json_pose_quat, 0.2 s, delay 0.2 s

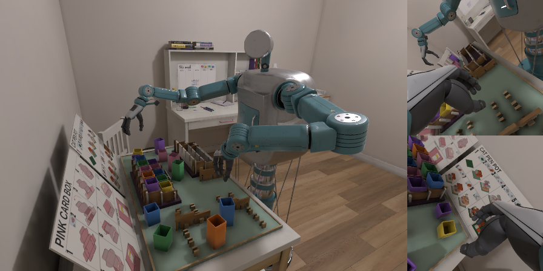R 694 -194 161, 0 0 -100, 83 56 0, 63, tips 15 8 124, 24 85 125, 7 85 125. L 377 289 127, 0 -1 -100, -17 99 -1, 25, tips 15 -27 125, 24 -67 125, 7 -67 125. Base. Camera 651 943 564, -27 -89 -37, -96 28 2
{"right": {"position": [0.694, -0.194, 0.161], "rotation": [0.001, 0.467, 0.884, -0.002], "gripper": 0.063, "thumb": [0.015, 0.008, 0.124], "index": [0.024, 0.085, 0.125], "middle": [0.007, 0.085, 0.125]}, "left": {"position": [0.377, 0.289, 0.127], "rotation": [0.001, 0.085, -0.996, 0.004], "gripper": 0.025, "thumb": [0.015, -0.027, 0.125], "index": [0.024, -0.067, 0.125], "middle": [0.007, -0.067, 0.125]}, "base": [0.000, 0.000, 0.000]}

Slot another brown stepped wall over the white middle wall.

{"right": {"gripper": 0.062, "middle": [0.007, 0.086, 0.125]}, "left": {"position": [0.367, 0.354, 0.103], "rotation": [0.002, 0.085, -0.996, 0.001]}}
